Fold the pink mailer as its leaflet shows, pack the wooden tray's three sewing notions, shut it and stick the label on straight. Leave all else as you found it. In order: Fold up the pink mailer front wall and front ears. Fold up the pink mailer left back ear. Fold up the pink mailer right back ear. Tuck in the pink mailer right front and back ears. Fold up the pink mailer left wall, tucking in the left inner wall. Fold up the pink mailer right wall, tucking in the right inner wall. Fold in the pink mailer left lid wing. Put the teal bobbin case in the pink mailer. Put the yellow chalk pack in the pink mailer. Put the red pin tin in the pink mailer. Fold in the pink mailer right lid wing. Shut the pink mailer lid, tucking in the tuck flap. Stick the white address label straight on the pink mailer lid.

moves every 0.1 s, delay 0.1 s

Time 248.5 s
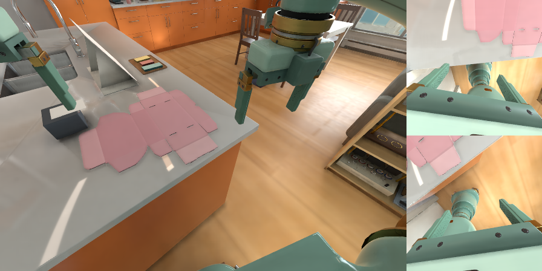C547 R529556314501600500595499532110e598523312 L428546301500600500595500532110e384502245

R500481500e501479495 L500481500e504479497
R500481500e501479495 L500481500e504479497
R500480500e501479495 L500480500e504478497
R500480500e501478495 L500480500e504478497
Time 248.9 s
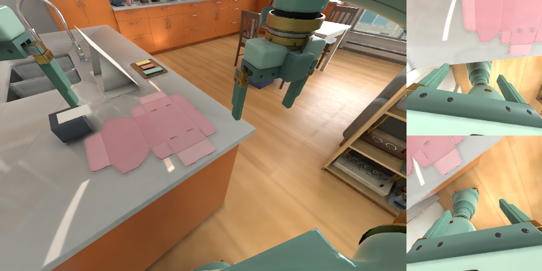C547 R528556317501600500595499532110e597522313 L427546304500600500595500532110e385501246

R500482500e501479496 L500482500e504479498
R500487501e501482496 L499488500e502482499
Re501490498 Le501490500
hold
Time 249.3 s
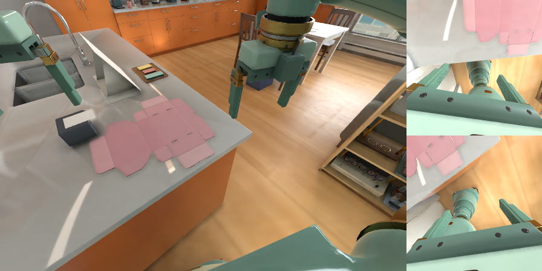C547 R527558320501600500595499532110e597522314 L426548307500600500595500532110e385501248

R500500500499500500500 L500500500
L500498500500500500500
hold
hold
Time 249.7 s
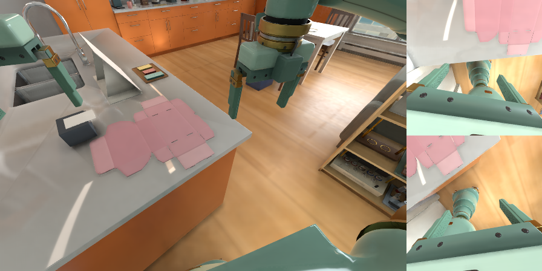C547 R527558320501600499595500532110e597521313 L426549307500600500595500532110e385500248

B500498501
B500495502
B501491504
B501487506
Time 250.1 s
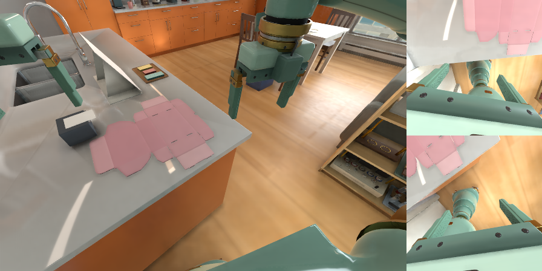C547 R527558320501600499595500532110e597521313 L426549307500600500595500532110e385500248

B501483509
B501480510
B502476512
B502472514
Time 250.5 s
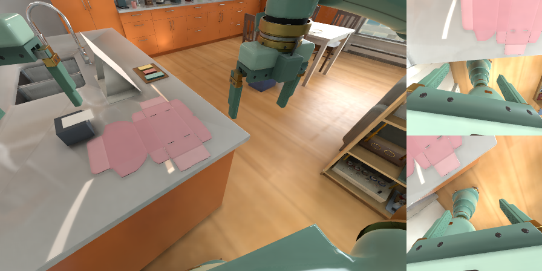C547 R527558320501600499595500532110e596521313 L426549307500600500595500532110e385500248

R501500500 B503468516
B503465517
B503461518
B503458520
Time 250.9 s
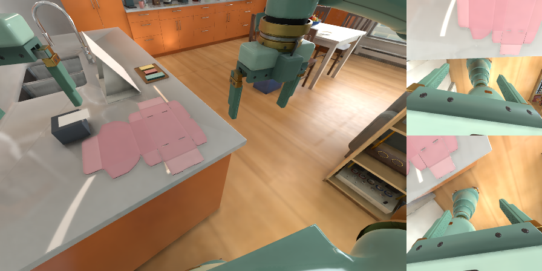C547 R527558320501600499595500532110e596521312 L426549307500600500595500532110e384500248

B504456522
B504453523
B504450524
B505448525
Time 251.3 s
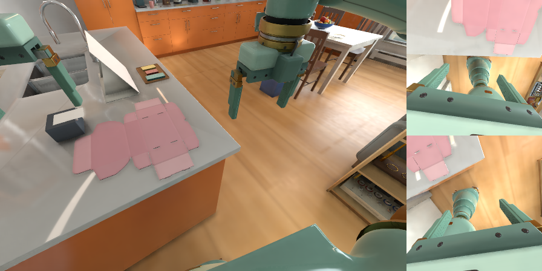C547 R527558320501600499595500532110e596521312 L426549307500600500595500532110e384500248

B505445527
B505444528
B505442528
B505440529
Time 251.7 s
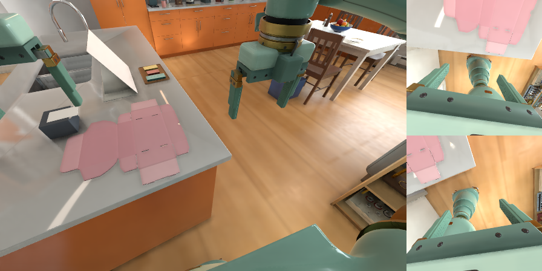C547 R527558320501600499595500532110e595521312 L426549307500600500595500532110e383500248

B506438530
B506438530
B506437531
L500500500 B506437531
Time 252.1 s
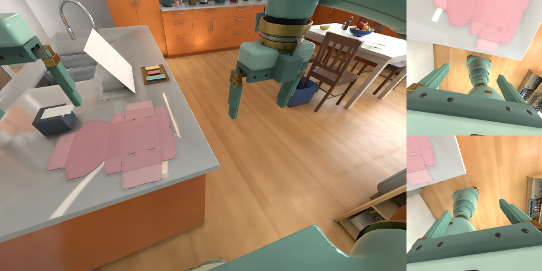C547 R527558320501600499595500532110e595521311 L426548307500600500595500532110e383500248

B506436531
B505436531
B506436531
B506436531
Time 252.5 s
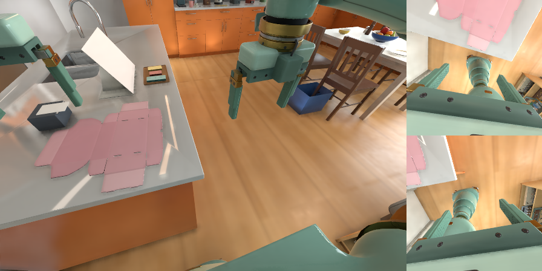C547 R527558320501600499595500532110e595521311 L426549307500600500595500532110e383500248

B506438530
B506438530
B505440529
B505442529
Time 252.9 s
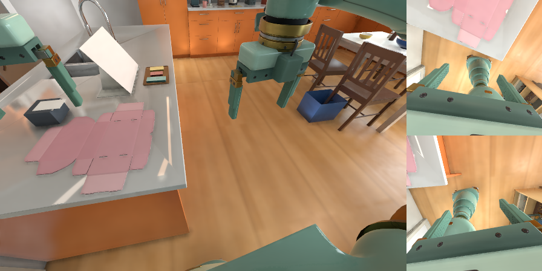C547 R527558320501600499595500532110e595521311 L426549307500600500595500532110e383500248

B505443528
B505444527
B505447526
B505449525
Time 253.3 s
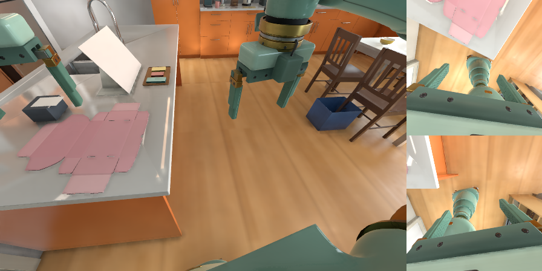C547 R527558320501600499595500532110e595521312 L426549307500600500595500532110e383500248

B504452523
B503454522
B503457521
B504460519
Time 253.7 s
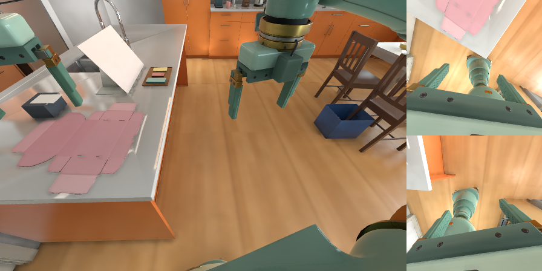C547 R527558320501600499595500532110e595521312 L426549307500600500595500532110e384500248

B503464518
B503467516
B502471514
B502474513
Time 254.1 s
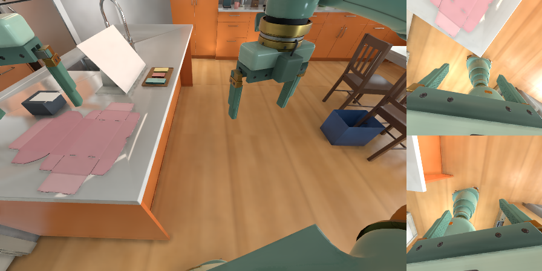C547 R527558320501600499595500532110e596521312 L426549307500600500595500532110e384500248

B502478511
B501481509
B501485507
B501489505
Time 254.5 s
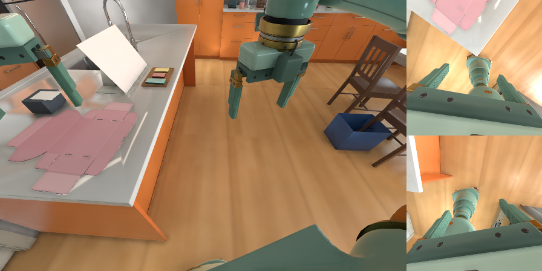C547 R527558320501600499595500532110e596521313 L426549307500600500595500532110e385500248

B500494503
hold
B501498502
B503496505
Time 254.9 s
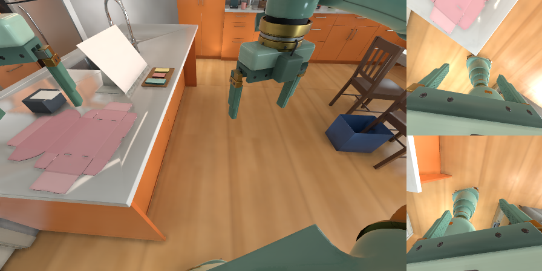C547 R527558320501600499595500532110e597521314 L426549307500600500595500532110e385500248

B505494508
B507492512
B509489515
B511486519
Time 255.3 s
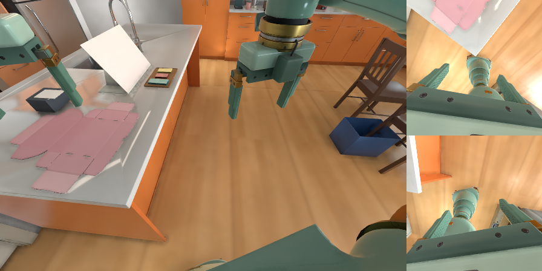C547 R527558320501600499595500532110e597521312 L426549307500600500595500532110e385500248

B513484522
B515482525
B517479528
B519477532
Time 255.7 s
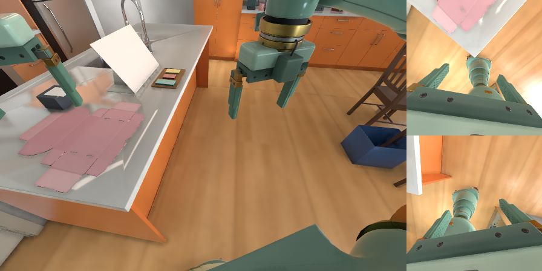C547 R527558320501600499595500532110e597521311 L426549307500600500595500532110e385500248

B521475535
B523473537
B524472539
B525470542
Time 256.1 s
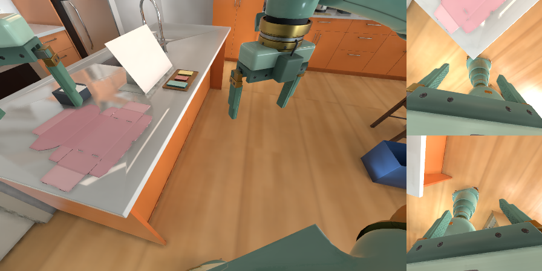C547 R527558320501600499595500532110e597521311 L426549307500600500595500532110e385500248

B526468544
B528467546
B529466547
B530465549
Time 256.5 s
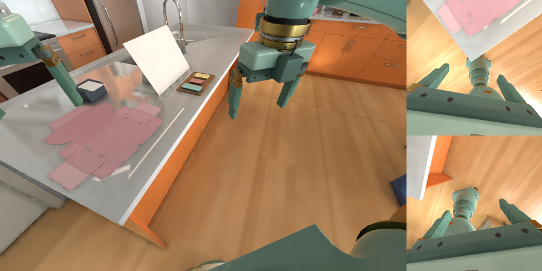C547 R527558320501600499595500532110e597521310 L426548307500600500595500532110e384500248

B531464551
B531463552
B532463552
B532462553
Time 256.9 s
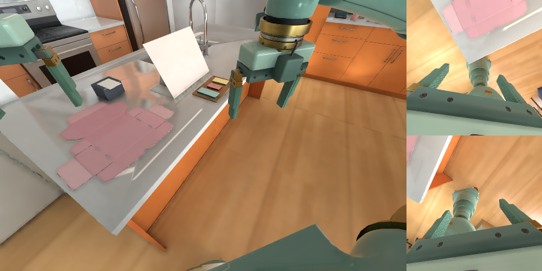C547 R527558320501600499595500532110e597521310 L426549307500600500595500532110e385500248

B532462553
B532462553
B533462553
B533462553
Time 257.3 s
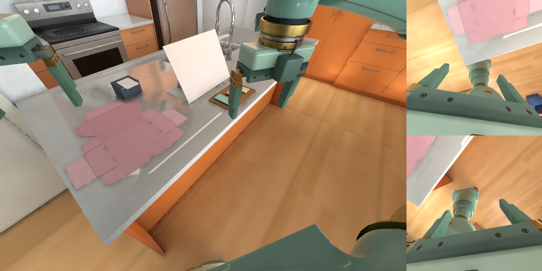C547 R527558320501600499595500532110e597521310 L426549307500600500595500532110e384500248

B532463552
B531464551
B530465549
B530465549
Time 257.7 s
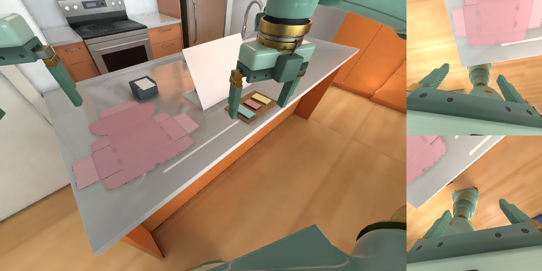C547 R527558320501600499595500532110e597521310 L426549307500600500595500532110e384500248

B528466547
B527468545
B526469543
B525471541
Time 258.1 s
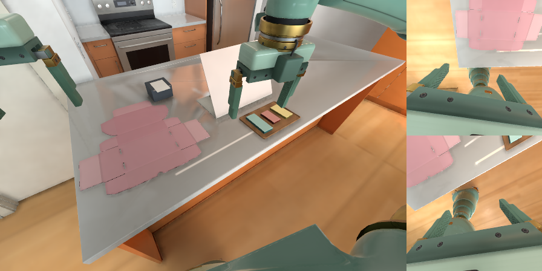C547 R527558320501600499595500532110e597521310 L426549307500600500595500532110e385500248

B523472538
B522474536
B520476533
B518478530
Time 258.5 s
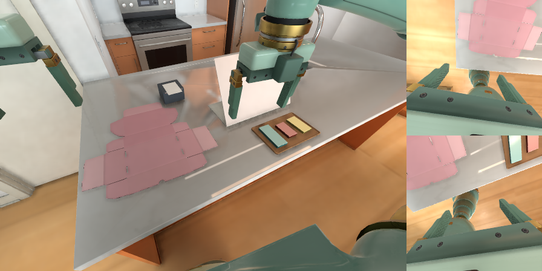C547 R527558320501600499595500532110e597521311 L426549307500600500595500532110e385500248

B516480527
B514482524
B512485521
B510487518
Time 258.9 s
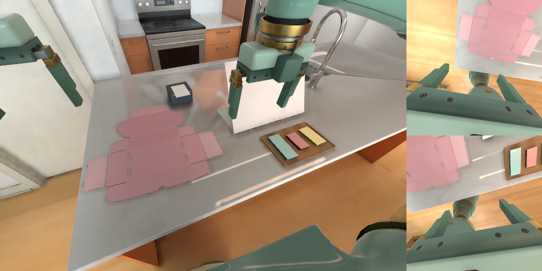C547 R527558320501600499595500532110e597521312 L426549307500600500595500532110e385500248

B508490514
B507492510
B505495507
hold
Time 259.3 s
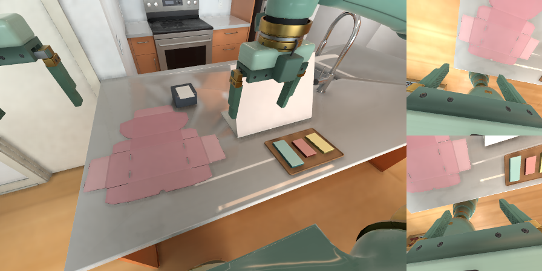C547 R527558320501600499595500532110e597521313 L426549307500600500595500532110e385500248

hold
hold
hold
hold
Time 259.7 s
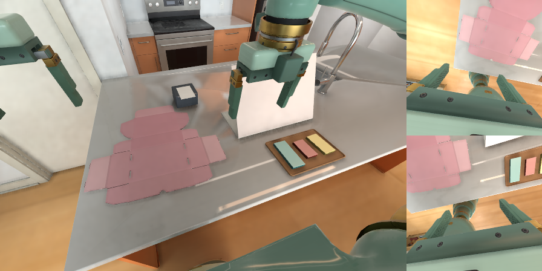C547 R527558320501600499595500532110e597521314 L426549307500600500595500532110e386500248

hold
hold
R493510506499522501483 L515524498499515499460
R486520513499544502470 L530548498498530499460
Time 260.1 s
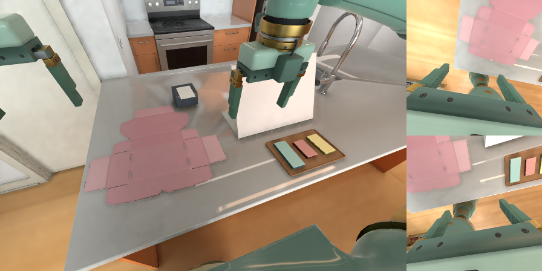C547 R527559320500600499596500529110e597521314 L426549308500600500595500530109e386500248

R482525517498554502500 L537560499497537499460
R482525518498554502500 L537558499497537498460
R483524516498554502500 L538558497498537497460
R483524515498555503500 L538558496498538496471
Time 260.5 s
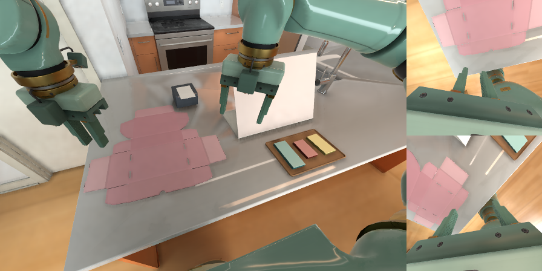C547 R519569327497600497589501454080e592528318 L441574306501600495598498478017e386513260

R482524516497555503500 L538559496498538496500
R482525517496554502500 L537559497498537496500
R483525517496554502500 L537559497499537496500
R483524516496554502500 L537558497499537495500
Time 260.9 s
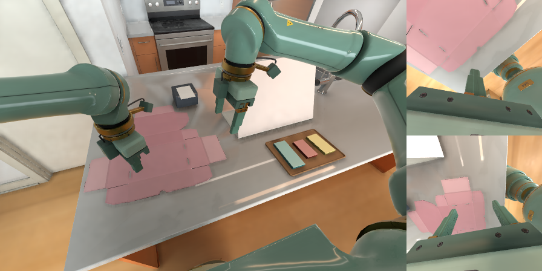C547 R512580334493600496528499404080e587538322 L457599305502599490571491430000e392532274

R483524515495554502500e485529506 L538558497499537495500
R482525516494554501500 L535555497499535495500
R482525517493553501500 L522535498500522497500
R482524516493554502500
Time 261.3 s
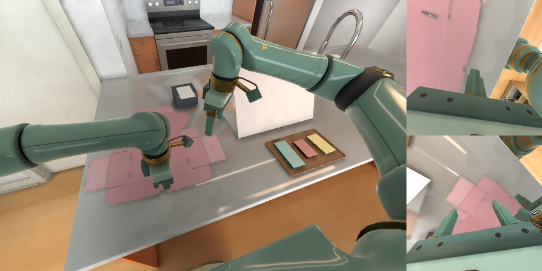C547 R504590341488599496452490413080e581549325 L472621304503599486528486405000e404554282

R482524515493554501500 L501501499501501499500
R483525515492553501500
R483525516491553501500
R483525517490553501500e480529497
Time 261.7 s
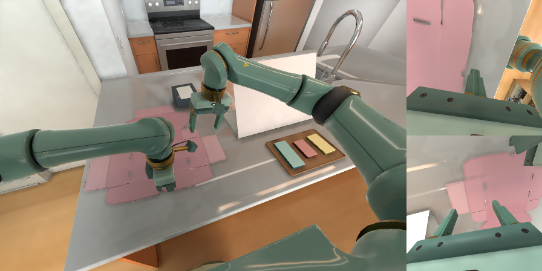C547 R497601347484599495405483474080e574560326 L473623304504599487525486404000e405557282

R482525516490554500500e478529495
R482525516490553500500e479521496
R482524516489553500500e481513498
R483524516488553500500e481511498
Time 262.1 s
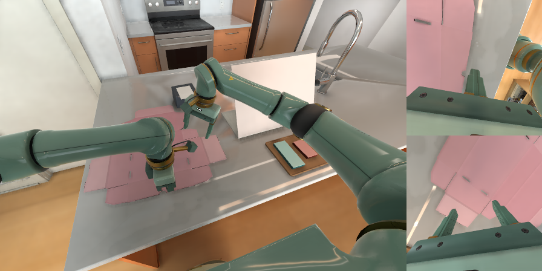C547 R490612355479598494415486551080e565571325 L473623304504599487525486404000e405557282

R483524516488553500500e480510498
R483523515489549500500e480509497
R489514509493531500500e487505498
hold
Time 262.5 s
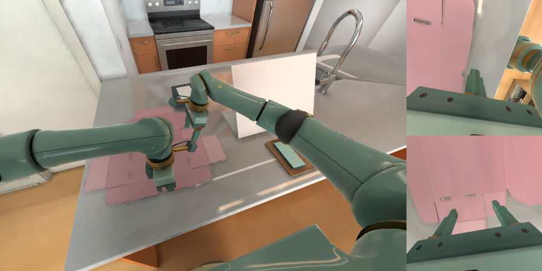C547 R483622361475597492471500596080e556575324 L473623304504599487525486404000e405557282

hold
R500499500501500500500
hold
hold
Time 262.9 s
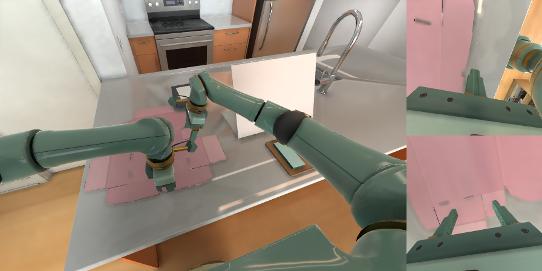C547 R482622361475597493475500597080e555575323 L472623304504599487525486404000e405557282

hold
hold
R501499499
hold
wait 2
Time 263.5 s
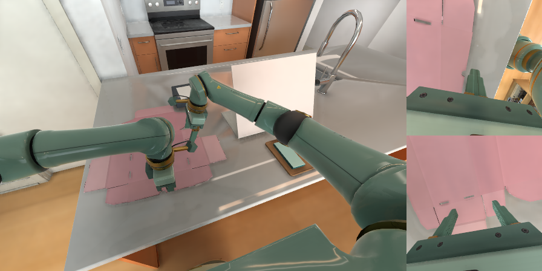C547 R482622361475597494475500597080e555575323 L473623304504599487525486404000e405557282

R499509500 L501511500
R497520500 L503523500500499500500e505519498
R497526500 L504528500500498500500e506523497
R497524500 L503526500500498500500
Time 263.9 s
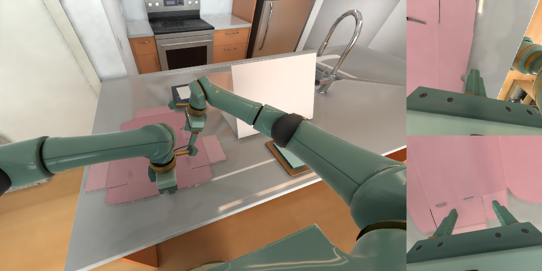C547 R481628361475597493475500597080e554577323 L473629304504599487526486404000e406561282

R499517500 L502519499
R499511499 L501512499
R500508499 L500506499
R501508500
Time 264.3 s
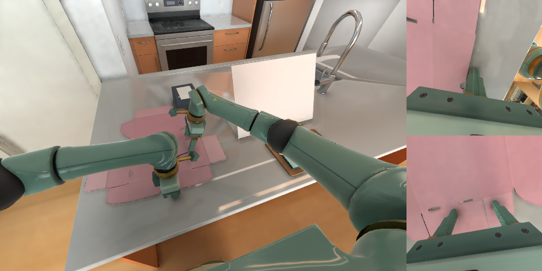C547 R481634362475597494475500597080e552580321 L474635305504599487527487405000e408567281

R501509501
hold
hold
L499505505
L497503509
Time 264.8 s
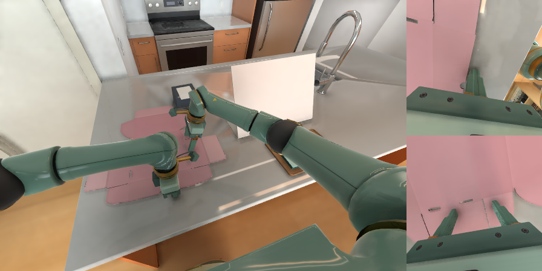C547 R481634362475597493475500597080e552580322 L474635305504599488527487405000e408567282

L497501510
L498499508
L499497505
L499494504
